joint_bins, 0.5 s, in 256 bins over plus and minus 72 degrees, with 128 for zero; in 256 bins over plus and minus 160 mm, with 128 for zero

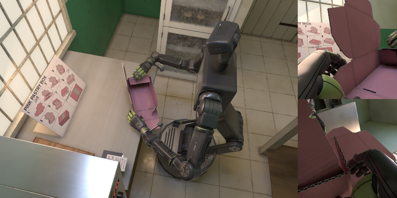R joints 10 21 -3 91 106 -66 -109, 488 -121 863, 58 62 -53, -15 71 69, 55, tips 15 11 124, 21 81 126, 4 82 126, -12 82 121, -28 84 109. L joints 6 56 -44 106 25 13 54, 426 137 824, 29 -77 -57, -80 13 -58, 62, tips 18 -11 123, 21 -89 125, 4 -88 125, -13 -88 121, -28 -89 109. Torso joints 401. Base. Camera 252 847 2075, 8 -56 -83, -98 -21 4

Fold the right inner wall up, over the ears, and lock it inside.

128 128 128 128 128 128 128 146 128 128 128 128 129 127 128 128 128 128 128 128 128 128 128 139 131 114 122 122 141 135 78 130 111 126 128 139 127 128 138 127 128 137 128 128 137 128 128 128 128 128
